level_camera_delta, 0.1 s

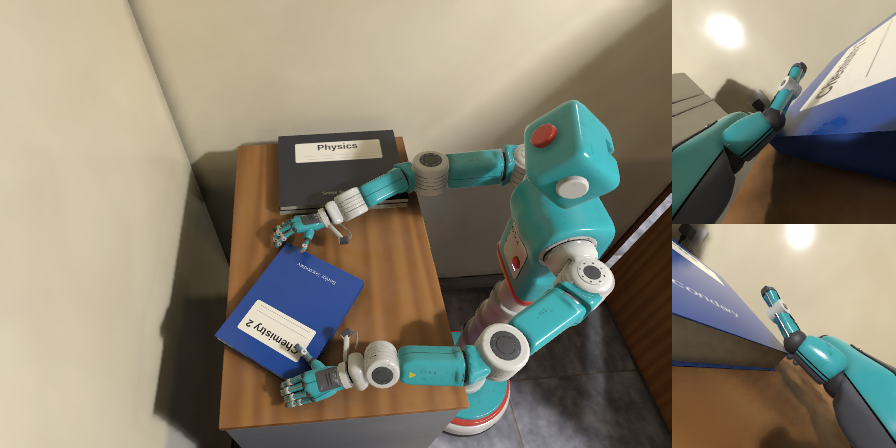R -102 822 541, -50 78 -36, -81 -57 -11, 13, tips 70 41 41, 14 64 82, 3 65 83, -8 65 80, -20 72 66. L -69 826 246, -57 82 5, 78 52 36, 11, tips 70 -41 41, 14 -62 82, 3 -62 83, -8 -62 80, -20 -72 66. Camera 824, 0 81 59, 100 0 0

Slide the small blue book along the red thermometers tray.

R500499500500500500501t499500500i500501500m500500500r500500500l500500500 L503496491501500499501t501500500m500500500r500500500l500500500
